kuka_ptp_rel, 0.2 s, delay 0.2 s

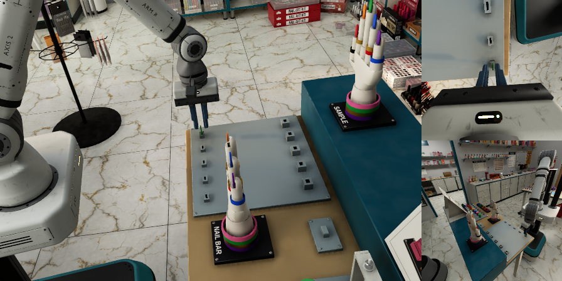R joints -12 26 117 -1 37 111, 510 97 47, -1 -1 -100, -99 14 1, 15. Torso joints 421. Camera 430 -781 649, 9 79 -60, 97 -20 -12

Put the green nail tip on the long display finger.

PTP_REL {A1 -0.06, A2 0.05, A3 -0.01, A4 0.01, A5 -0.04, A6 0.05}
